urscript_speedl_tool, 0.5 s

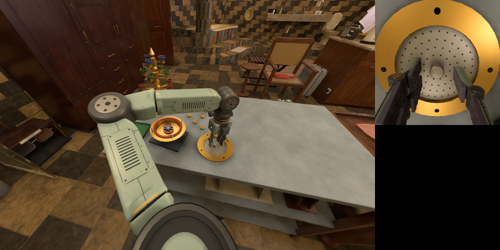R 138 487 384, 0 100 0, -92 0 -38, 42. Base. Head -3 44. Camera 525, 0 69 72, 100 0 0

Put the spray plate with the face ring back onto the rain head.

speedl(in_tool([0.000, -0.001, 0.025, 0.00, -0.01, 0.00]), a=5)
rq_move(165)
set_base([0.000, 0.000, 0.000])
set_head([0.00, 0.00])
